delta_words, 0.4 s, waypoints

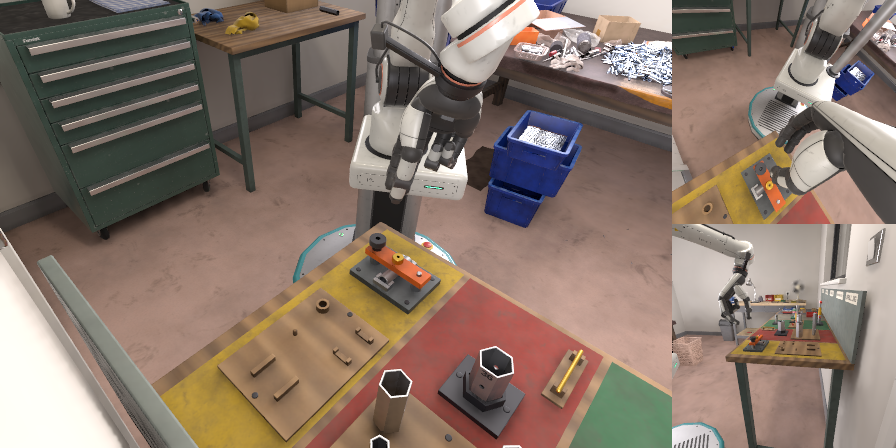R 113 397 576, -26 93 -26, 19 31 93, 36, tips 21 38 176, 34 95 178, 9 95 178, -14 58 90, -31 57 81. Base. Camera 556, 2 64 77, 100 -2 0

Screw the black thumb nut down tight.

R right 12 up 14 away 12 tipnear 5 tipleft 5 open 1t500500500i501500500m500499500r500500504l501499503
